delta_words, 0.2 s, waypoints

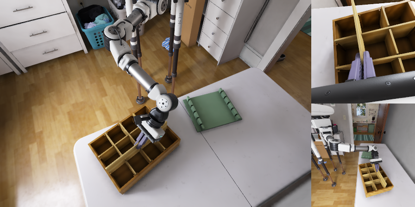R -78 687 254, -51 74 -44, -65 1 76, 5. Base. Camera 1545, -1 83 55, 100 1 0

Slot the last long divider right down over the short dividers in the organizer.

R down 10 tipaway 0 close 4 B500500500
